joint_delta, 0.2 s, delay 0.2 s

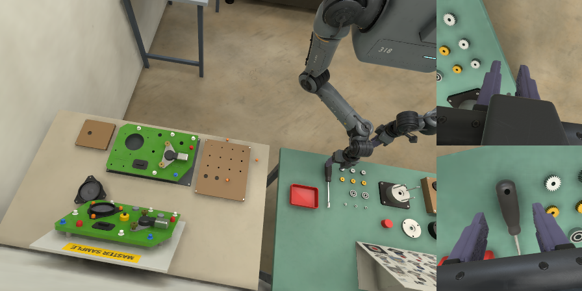R joints -7 -6 -53 80 45 -76 8, 246 49 71, 0 0 -100, 0 100 0, 60. L joints -31 38 -26 124 -53 -72 -25, 130 201 142, 0 0 -100, -87 49 0, 24. Torso joints 728. Base. Camera 723 -505 1135, -40 -2 -92, -17 98 5

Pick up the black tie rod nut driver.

R489486532479471528499500 L500500500500501501500500 B500500500
